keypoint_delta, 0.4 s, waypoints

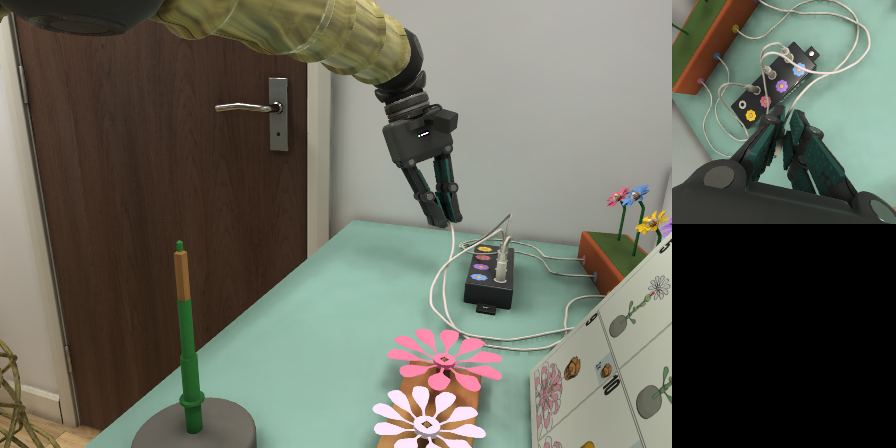R 160 188 684, 36 92 -13, -92 33 -21, 10. Camera 284, 1 29 96, 100 -2 0

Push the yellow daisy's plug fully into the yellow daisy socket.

R486519524560449479589447468
